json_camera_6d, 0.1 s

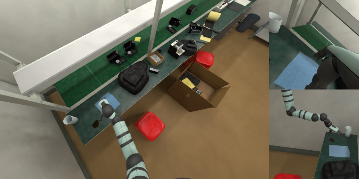R -264 156 800, -1 35 94, -73 -65 23, 96, tips 15 -12 123, 26 105 124, 5 106 125, -16 106 122, -40 102 103. Base. Camera 1705, 0 -36 -93
{"arm": {"position": [-0.264, 0.156, 0.800], "rotation": [-0.687, 0.679, -0.261, -0.727, -0.647, 0.231], "gripper": 0.096, "thumb": [0.015, -0.012, 0.123], "index": [0.026, 0.105, 0.124], "middle": [0.005, 0.106, 0.125], "ring": [-0.016, 0.106, 0.122], "little": [-0.040, 0.102, 0.103]}, "base": [0.000, 0.000, 0.000]}

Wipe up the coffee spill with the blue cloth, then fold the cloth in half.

{"arm": {"position": [-0.264, 0.164, 0.818], "rotation": [-0.687, 0.678, -0.261, -0.727, -0.647, 0.232], "gripper": 0.096, "thumb": [0.015, -0.012, 0.123], "index": [0.026, 0.105, 0.124], "middle": [0.005, 0.106, 0.125], "ring": [-0.016, 0.106, 0.122], "little": [-0.040, 0.102, 0.103]}, "base": [0.000, 0.000, 0.000]}
